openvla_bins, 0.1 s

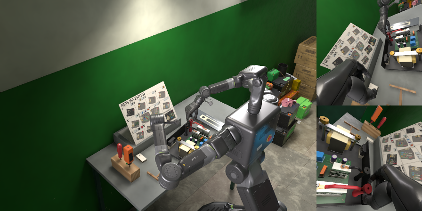R 231 103 2052, 1 82 58, -89 27 -36, 17, tips 15 25 124, 15 70 126, 6 44 65, -10 42 57, -22 40 52. L 11 174 1670, 0 82 58, 0 58 -82, 19, tips 15 -23 124, 15 -71 125, 6 -43 74, -10 -40 66, -22 -39 59. Base. Camera 1375, -1 -82 -57

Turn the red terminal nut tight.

127 128 128 126 102 110 46 128 128 128 128 128 128 128 127 129 128 127 128 129 127 128 128 128 128 128 128 128 50 128 128 128 128 128 128 128 128 128 128 128 128 128 128 128 128 128 128
